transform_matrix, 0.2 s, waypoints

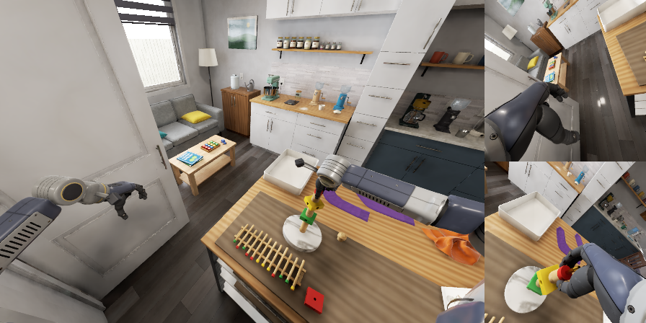R 567 -312 1201, 0 0 -100, 80 -60 -1, 22, tips 14 28 125, 24 66 126, 6 64 126, -10 41 56, -21 41 51. L 495 400 1212, 2 3 -100, -98 20 -1, 74, tips 15 -2 124, 24 -91 125, 7 -91 126, -10 -40 66, -21 -39 60. Base. Head 0 37. Camera 119 0 1704, 80 0 -61, 0 -100 0
right matrix: 0.601 0.799 -0.003 0.567 0.799 -0.601 0.005 -0.312 0.002 -0.005 -1.000 1.201; gripper: 0.022; thumb: 0.014 0.028 0.125; index: 0.024 0.066 0.126; middle: 0.006 0.064 0.126; ring: -0.010 0.041 0.056; little: -0.021 0.041 0.051
left matrix: -0.201 -0.979 0.020 0.495 -0.979 0.201 0.029 0.400 -0.033 -0.014 -0.999 1.212; gripper: 0.074; thumb: 0.015 -0.002 0.124; index: 0.024 -0.091 0.125; middle: 0.007 -0.091 0.126; ring: -0.010 -0.040 0.066; little: -0.021 -0.039 0.060
base: 0.000 0.000 0.000
head: 0.001 0.650

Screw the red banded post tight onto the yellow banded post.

right matrix: 0.865 0.501 -0.004 0.569 0.501 -0.865 -0.004 -0.312 -0.005 0.001 -1.000 1.202; gripper: 0.008; thumb: 0.017 0.044 0.120; index: 0.023 0.058 0.124; middle: 0.006 0.056 0.123; ring: -0.010 0.043 0.056
left matrix: -0.192 -0.981 0.020 0.496 -0.981 0.193 0.028 0.400 -0.032 -0.014 -0.999 1.212; index: 0.024 -0.092 0.125; little: -0.022 -0.039 0.059
